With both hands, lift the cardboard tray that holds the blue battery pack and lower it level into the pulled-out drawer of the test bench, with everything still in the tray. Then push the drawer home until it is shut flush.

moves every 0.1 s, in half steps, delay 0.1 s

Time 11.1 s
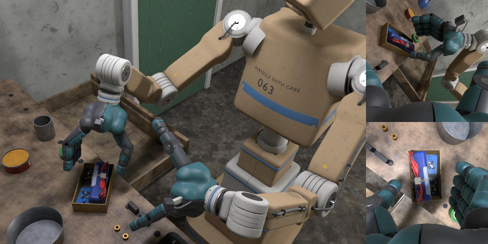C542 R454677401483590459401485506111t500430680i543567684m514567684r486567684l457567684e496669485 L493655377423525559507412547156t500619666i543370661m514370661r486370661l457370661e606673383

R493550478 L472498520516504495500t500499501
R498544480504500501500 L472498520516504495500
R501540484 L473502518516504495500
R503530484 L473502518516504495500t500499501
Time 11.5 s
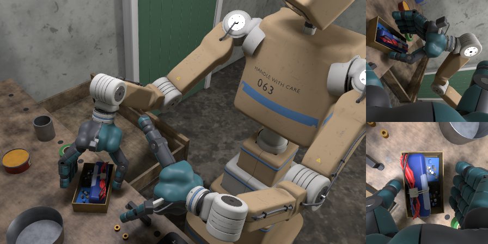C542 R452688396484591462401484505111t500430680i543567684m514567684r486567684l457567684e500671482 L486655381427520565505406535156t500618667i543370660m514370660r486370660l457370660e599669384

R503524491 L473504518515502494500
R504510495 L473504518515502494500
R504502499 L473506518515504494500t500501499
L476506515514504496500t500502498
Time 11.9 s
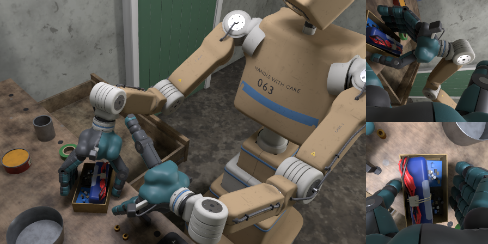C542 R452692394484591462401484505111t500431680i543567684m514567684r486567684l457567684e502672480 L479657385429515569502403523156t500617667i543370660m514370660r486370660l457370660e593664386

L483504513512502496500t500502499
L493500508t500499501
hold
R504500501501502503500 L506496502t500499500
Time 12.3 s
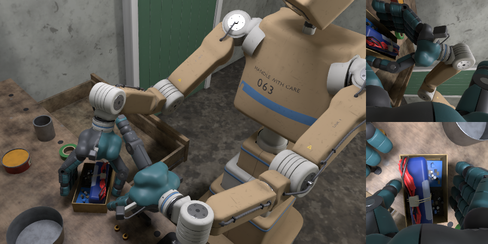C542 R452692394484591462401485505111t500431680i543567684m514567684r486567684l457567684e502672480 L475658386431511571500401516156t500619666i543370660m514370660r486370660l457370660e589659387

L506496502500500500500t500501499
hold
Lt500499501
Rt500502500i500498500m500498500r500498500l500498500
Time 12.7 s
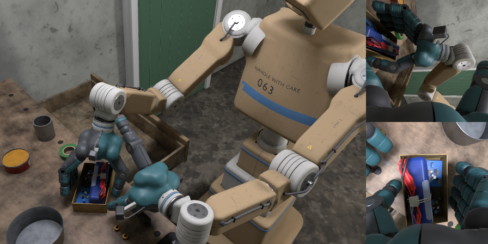C542 R452692394484591463401485505111t500431680i543567684m514567684r486567684l457567684e502672480 L474658386431511571500401516156t500618666i543370660m514370660r486370660l457370660e589659387

Rt500508500i500492500m500492500r500492500l500492500 Lt500499501
Rt500512500i500488500m500488500r500488500l500488500
R502500501t500512500i500488500m500488500r500488500l500488500 Lt500502499
Rt500512500i500488500m500488500r500488500l500488500
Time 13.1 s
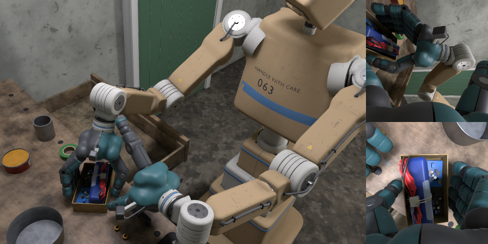C542 R452692394484591463401485506101t500434680i543561684m514561684r486561684l457561684e502672480 L475658386431511571500401516156t500617667i543370660m514370660r486370660l457370660e589659387

Rt500499500i500488500m500488500r500488500l500488500
Rt500498500i500488500m500501500r500501500l500501500
Rt500503500i500501500m500501500r500501500l500501500 Lt500501499
Rt500509501i500500499m500501500r500501500l500501500
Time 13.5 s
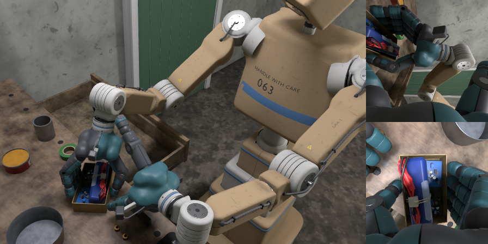C542 R451692394483591462401484506089t500436680i543551684m514551684r486551684l457551684e502672480 L474658386431511571500401516156t500619666i543370660m514370660r486370660l457370660e589659387

Rt500513501i500498500m500499500r500499500l500499500
Rt500513500m500497500r500497500l500497500 Lt500499501
R501500503499494502500t500511500i500496500
R502500507499488502500m500496500r500496500l500496500
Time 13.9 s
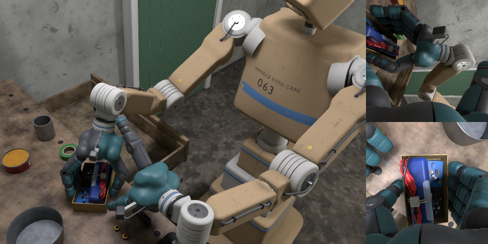C542 R452692394484591462401485505088t500440680i543553684m514553684r486553684l457553684e502672480 L475658386431511571500401516156t500619666i543370660m514370660r486370660l457370660e589659387

R502500511501482503500 Lt500500501
R504500514501476503500 Lt500501499
R505500516502470501500
R506500519502466501500
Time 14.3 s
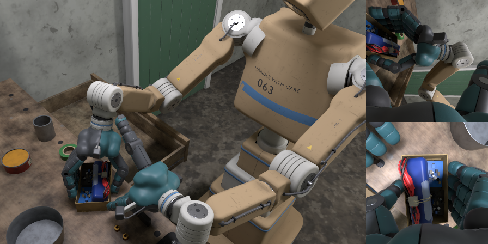C542 R452692395489591460402484490087t500440680i543553684m514553684r486553684l457553684e500672482 L475658386431511571500401516156t500619666i543370660m514370660r486370660l457370660e589659387

R507500517499466502500 Lt500499500
R507500517499466502500 Lt500499501
R507500517501466503500
R504500518501466503500 Lt500499501
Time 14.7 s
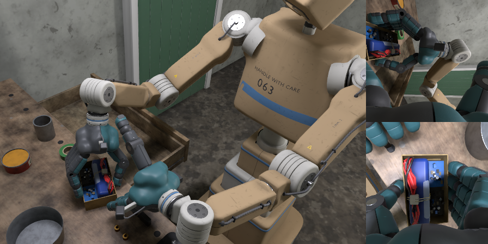C542 R453692398499591459407484466087t500441680i543553684m514553684r486553684l457553684e497671486 L475658386431511571500401516156t500618666i543370660m514370660r486370660l457370660e589659387

R505500516500470500500
R505500516500472500500 Lt500501500
R506500515499476502500 Lt500501500
R505500510501480503500
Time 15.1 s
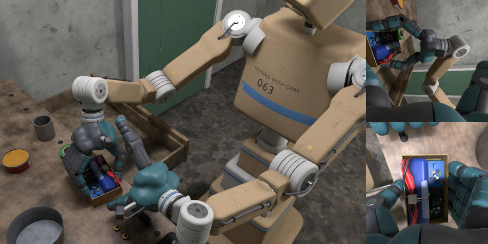C542 R454692401508591459417484447087t500441680i543553684m514553684r486553684l457553684e494668488 L474658386431511571500401516156t500618667i543370660m514370660r486370660l457370660e589659387

R505500510501482503500 Lt500501499
R503500510499486502500
R504500508499490502500
Lt500499501
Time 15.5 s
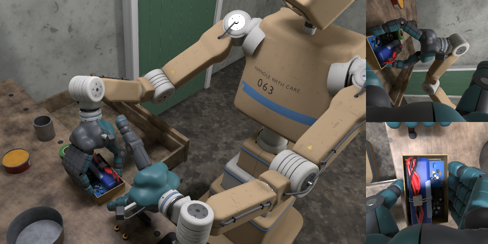C542 R455692403512591460423484438086t500441680i543553684m514553684r486553684l457553684e493667488 L475658386431511571500401516156t500619666i543370660m514370660r486370660l457370660e589659387

hold
hold
L499502510499500502500t500500501
L492506518t500501499
L485508525499500502500
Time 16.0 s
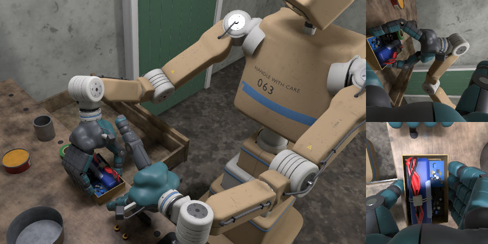C542 R455692403513591461424484438086t500441680i543553684m514553684r486553684l457553684e493667488 L474658387431511571501401516156t500618667i543370660m514370660r486370660l457370660e588659388

L485508525497500501500
L488508523497500501500t500499500
L492504518t500499501
L494502517
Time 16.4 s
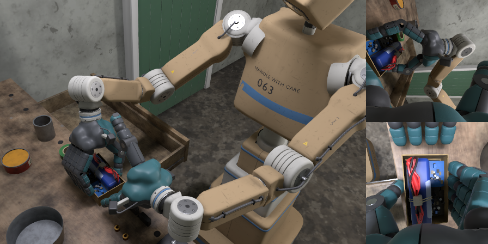C542 R455692403513591461424484438086t500441680i543553684m514553684r486553684l457553684e493667488 L470661391431511571502401517156t500619666i543370660m514370660r486370660l457370660e585657390

L495500515t500499501
L497500514499500502500
L501496511t500501500
L504496508
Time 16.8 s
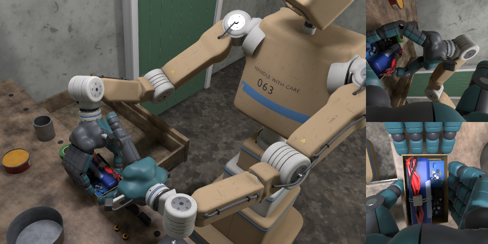C542 R455692403513591461424484438086t500441680i543553684m514553684r486553684l457553684e493667488 L467662394431511571503402517156t500618667i543370660m514370660r486370660l457370660e583656392

Li500499499m500499499r500499499l500499499
Lt500501499
hold
hold
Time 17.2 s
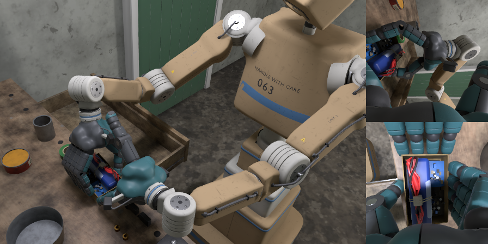C542 R455692403513591461424484438086t500441680i543553684m514553684r486553684l457553684e493667488 L466662394431512571502402518156t500619666i543369659m514369659r486369659l457369659e583656392

R506500500 Lt500499501
R507498498 L509494505499500502500i500501501m500501501r500501501l500501501
R509488499 L510484508
R508472501500500500500 L508470507t500500501i500502502m500502502r500502502l500502502
R506452506499502502500 L507452511501502503500t500501499
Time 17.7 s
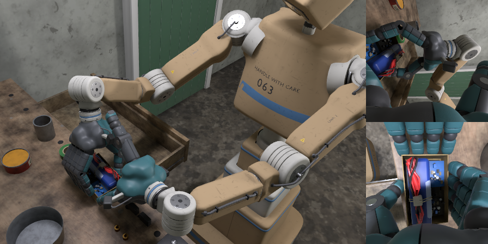C542 R455692403513591461424484437086t500441680i543553684m514553684r486553684l457553684e493667488 L466662394431512571502402519156t500618666i543369659m514369659r486369659l457369659e583657392

R505440516499504502500 L508442520503506503500
R506438538498510499500 L506440538503512503500i500501501m500501501r500501501l500501501
R506442557498514499500 L503444554506516502500t500499500i500500499m500500499r500500499l500500499
R504458573500518500500 L502458568508518503500t500499501i500499499m500499499r500499499l500499499
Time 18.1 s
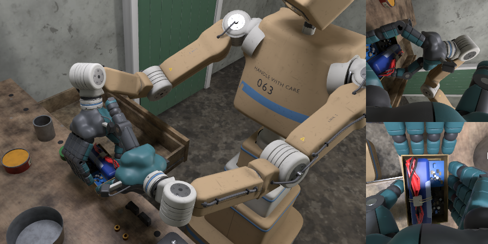C542 R455682407511591460421484441087t500441680i543553684m514553684r486553684l457553684e490664491 L466652397434511574503402518156t500619666i543369660m514369660r486369660l457369660e582653392

R508474581500518500500 L506474576508520503500i500500499m500500499r500500499l500501500
R516488584500516500500 L513488579508518503500t500499501i500501501m500501501r500501501l500501501
R522496584501514498500 L520496577508516501500i500501501m500501501r500501501l500501501
R529506582501510498500 L529508576508512501500t500501500i500501501m500501501r500501501l500501501
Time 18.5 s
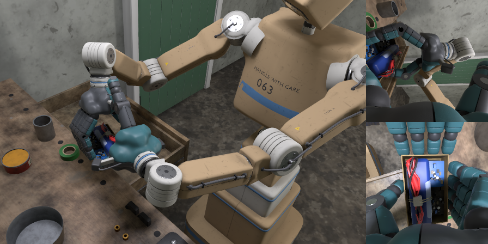C542 R456677424504591459414482452087t500441680i543553684m514553684r486553684l457553684e487667509 L466646412444508583505401513156t500618667i543369658m514369658r486369658l457369658e577649396

R532512579501508498500 L532514572508508501500
R531526570501506498500 L530528565508506501500
R528534560501504498500 L527538558508508503500t500501499i500501501m500501501r500501501l500501501
R521546545501504498500 L521550543508506503500
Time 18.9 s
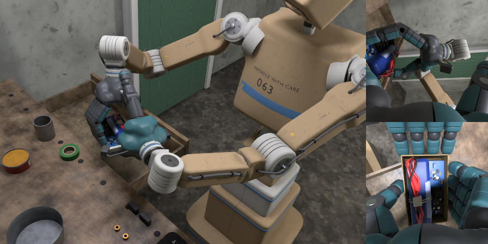C542 R462682441502591459411483458087t500441680i543553684m514553684r486553684l457553684e487669531 L471651427450505586505400509156t500619666i543369659m514369659r486369659l457369659e579662404

R515552530 L514554528506504500500
R509554516500502500500 L509556516504504499500t500499501
R506550508 L508552509504504501500
R505544504502502501500 L508546507
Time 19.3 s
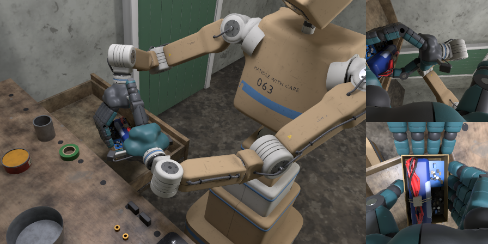C542 R465694448502591458410483460087t500441680i543553684m514553684r486553684l457553684e492673543 L473663433453503588505400506156t500619666i543369659m514369659r486369659l457369659e581668409

R504536501 L506538506t500500501
R504528501 L506530506t500501499
R504522501 L506522506
R504510499 L507510504
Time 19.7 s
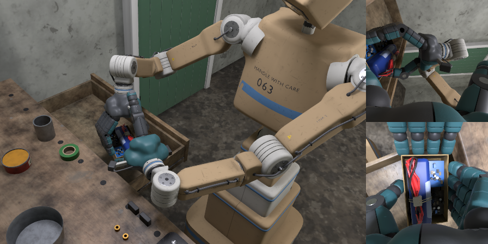C542 R465703449501591459410483460087t500441680i543553684m514553684r486553684l457553684e496679544 L473672434454502589505400505156t500618667i543369659m514369659r486369659l457369659e581669410

Lt500499500
Lt500499501
hold
R503496499 L505496504t500499501
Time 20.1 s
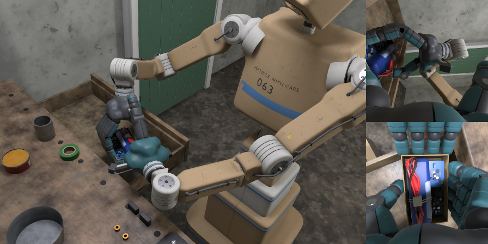C542 R466705449501591459410484460087t500441680i543553684m514553684r486553684l457553684e498680544 L474675434454502589505400505156t500618666i543369659m514369659r486369659l457369659e581669410

R503506499 L505506504
R503518499 L507518504t500501500
R503528499 L507528504
R503536499500500500500 L507532504
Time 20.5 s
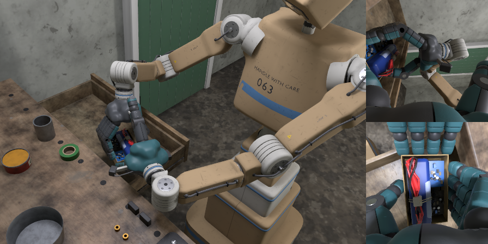C542 R466709449501591459410484460087t500441680i543553684m514553684r486553684l457553684e499682544 L474678434454502589505400505156t500618667i543369659m514369659r486369659l457369659e581668410

R502540501500498500500 L508526503t500501499
R501542503 L509518503502498501500
R501542503
R501538503 Lt500499501
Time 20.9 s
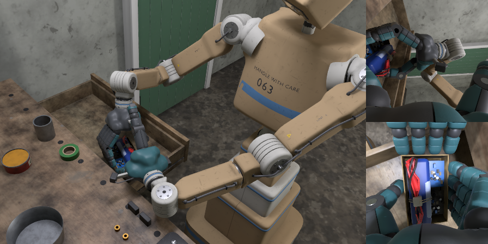C542 R465719449502591459410484459087t500441680i543553684m514553684r486553684l457553684e504686544 L474685434453502588505400505156t500619666i543369659m514369659r486369659l457369659e580667409

R501532503 L508494503i500501501m500501501r500501501l500501501
R501528503
R503524503 Lt500500501i500501501m500501501r500501501l500501501
R503520503 Lt500501499i500501501m500501501r500501501l500501501
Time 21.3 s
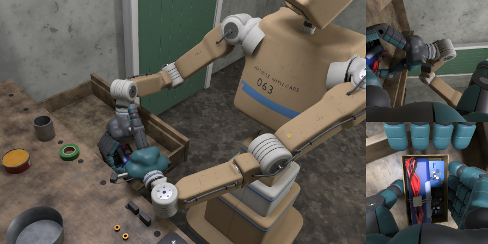C542 R465727450502591459410484460087t500441680i543553684m514553684r486553684l457553684e508690543 L473685434453501588505400504156t500618667i543370660m514370660r486370660l457370660e580667409

R504516501
R502512501 Li500501501m500501501r500501501l500501501
R502508501 L509494503t500500501
R501506503 Lt500499501
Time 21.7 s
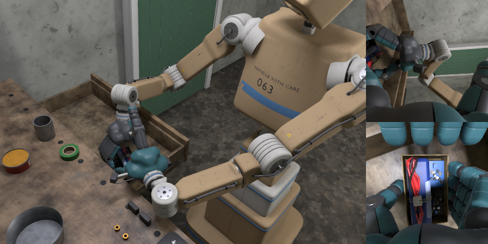C542 R465732450502591459410484460087t500441680i543553684m514553684r486553684l457553684e510693543 L473685434453501588505400505156t500619666i543371661m514371661r486371661l457371661e580667409

hold
Lt500501500
hold
hold
R504504501t500504500i500498500m500498500r500498500l500498500 L513480498
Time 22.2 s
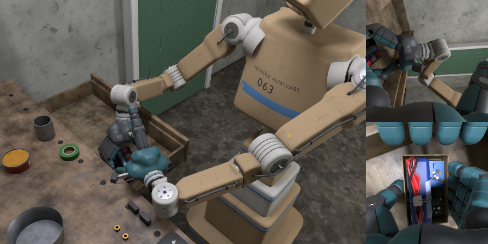C542 R465732450502591459410484460086t500441680i543553684m514553684r486553684l457553684e510693542 L474685434453501588505400505156t500619666i543371661m514371661r486371661l457371661e580667409

Rt500501500i500501500m500501500r500501500l500501500 L522464493499498502500
Rt500499500 L530452481499496502500
R503504503t500498500i500502500m500502500r500502500l500502500 L535448472502494501500
Rt500497500i500502500m500502500r500502500l500502500 L536448462502492501500
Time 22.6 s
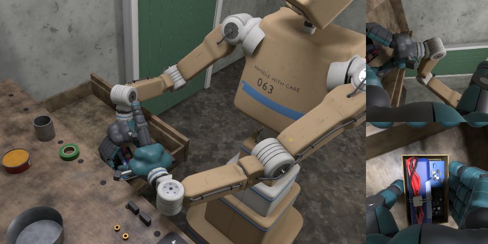C542 R465732449503591459410484460088t500440680i543554684m514554684r486554684l457554684e510693542 L477679432452502587505400505156t500619666i543371661m514371661r486371661l457371661e584674410

Rt500496500i500503500m500503500r500503500l500503500 L536450457502492501500
Rt500490500i500509500m500511500r500510500l500509500 L536452455501492503500
R501498504t500484500i500513500m500514500r500513500l500513500 L536452455501492503500
R499474515499500502500t500482500m500511500 L534452457502492501500
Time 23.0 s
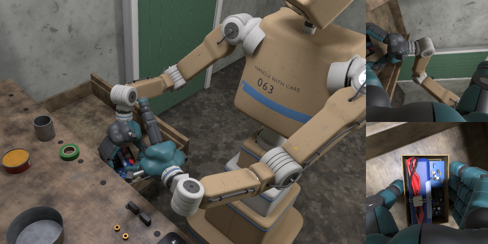C542 R465732449503591459410484460094t500439680i543558684m514558684r486558684l457558684e510693542 L484669423446502584505400506156t500619666i543371661m514371661r486371661l457371661e591680408

R495444528497498501500t500484500 L533452459502492501500
R486424548494494500500t500497500 L533454465501494503500
R479420567491490497500t500503500 L531460466501494503500
R475428585487486494500t500506500 L524468472501494503500
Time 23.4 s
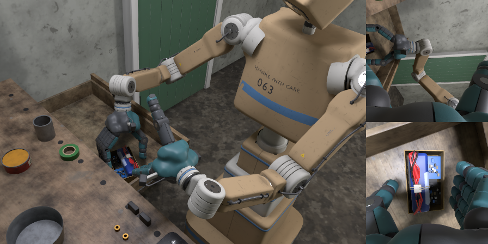C542 R463723455503590457411483458120t500423680i543568684m514568684r486568684l457568684e505685551 L490659414441502580504400506156t500619666i543371661m514371661r486371661l457371661e597683403

R473440592486484491500 L518476479
R471450598486484491500 L511486487
R470456600486484491500
R473462603486484491500
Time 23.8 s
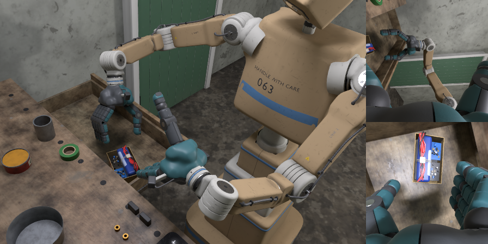C542 R458710474513586450415484450115t500428680i543568684m514568684r486568684l457568684e498657574 L494654409438502579505400506156t500619666i543371661m514371661r486371661l457371661e600683399

R476466606486484493500 L504496501500498500500
R482470608486484493500
R488474610486484493500
R494478610487484495500
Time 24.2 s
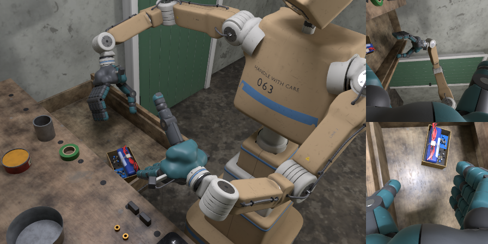C542 R452703496525579444421483441115t500428680i543568684m514568684r486568684l457568684e500634585 L494654409438502578505400506156t500619666i543371661m514371661r486371661l457371661e600683399

R500480612488486498500
R508484613488486498500
R516488613488486498500
R522492613489488501500
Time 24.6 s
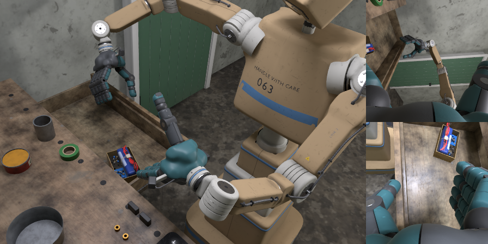C542 R451700518533572439427477435115t500428680i543568684m514568684r486568684l457568684e502622588 L494654409438502578505400506156t500619666i543371661m514371661r486371661l457371661e600683399

R527496613490490503500
R532498610490490503500
R536502610490490505500
R538510606491490508500
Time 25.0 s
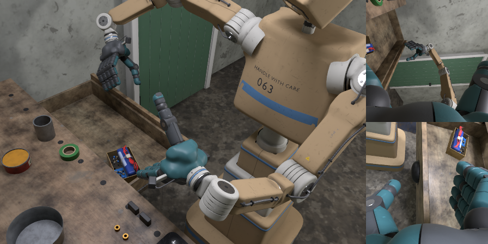C542 R454700542536567435433470432115t500428680i543568684m514568684r486568684l457568684e505618591 L494654409438502578505400506156t500619666i543371661m514371661r486371661l457371661e600683399

R538520604490492509500
R533536596489494513500
R528556586491494520500
R517578555493496525500
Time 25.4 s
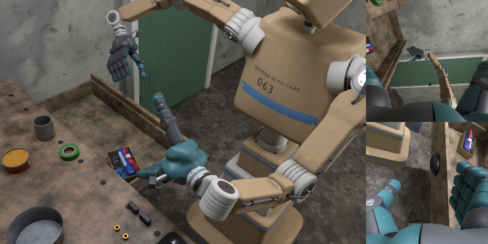C542 R460705564533564431439458432115t500428680i543568684m514568684r486568684l457568684e511624596 L494654409438502578505400506156t500619666i543371661m514371661r486371661l457371661e600683399

R507594523495500528500
R499596502496502524500
R498588495498502518500
R496576494502502513500
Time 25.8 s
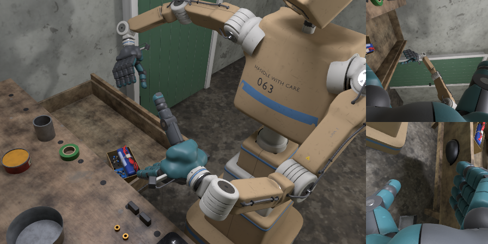C542 R460722571523565428448445434115t500428680i543568684m514568684r486568684l457568684e516641598 L494654409438502578505400506156t500619666i543371661m514371661r486371661l457371661e600683399

R496564494501500509500
R498550493
R501538492
R501518496
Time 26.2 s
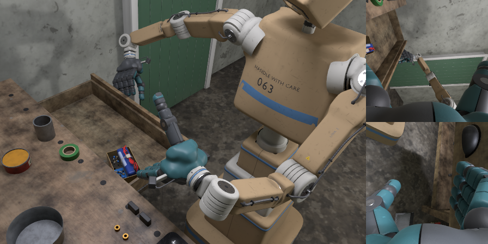C542 R458738570517566426453440435115t500428680i543568684m514568684r486568684l457568684e516656592 L494654409438502578505400506156t500619666i543371661m514371661r486371661l457371661e600683399

hold
hold
hold
hold
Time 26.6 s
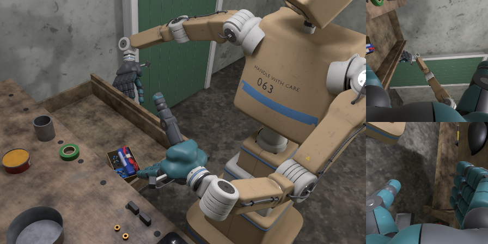C542 R458743570517566427453440435115t500428680i543568684m514568684r486568684l457568684e514659590 L494654409438502578505400506156t500619666i543371661m514371661r486371661l457371661e600683399

R505494498
hold
L503498499t500499501
hold
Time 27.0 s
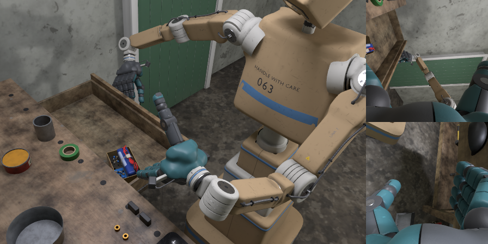C542 R458743569517566427453440435115t500428680i543568684m514568684r486568684l457568684e515658590 L494654409438502578505400506156t500619666i543371661m514371661r486371661l457371661e600683399

hold
Lt500501500
hold
R500494494501502503500
R493494485501504503500
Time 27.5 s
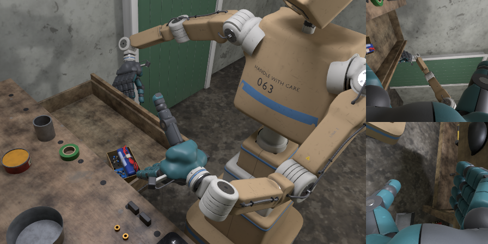C542 R458743569517566427453440435115t500428680i543568684m514568684r486568684l457568684e515658590 L494655409438502578505400506156t500619666i543371661m514371661r486371661l457371661e600683399

R484494473501506503500
R474496464502508505500
R467496455504508508500
R454494442503510510500
